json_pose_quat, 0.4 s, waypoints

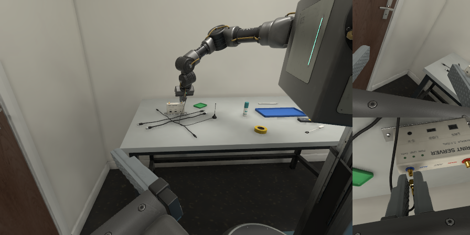R 603 -454 901, 31 -54 -78, 87 50 0, 8. L 413 483 1109, 86 -50 -7, -48 -85 19, 110. Camera 282 544 1232, 31 -86 -40, -94 -34 -1
{"right": {"position": [0.603, -0.454, 0.901], "rotation": [0.288, 0.471, 0.817, -0.165], "gripper": 0.008}, "left": {"position": [0.413, 0.483, 1.109], "rotation": [0.242, 0.721, -0.121, 0.638], "gripper": 0.110}}

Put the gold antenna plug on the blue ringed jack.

{"right": {"position": [0.602, -0.455, 0.895], "gripper": 0.000}}
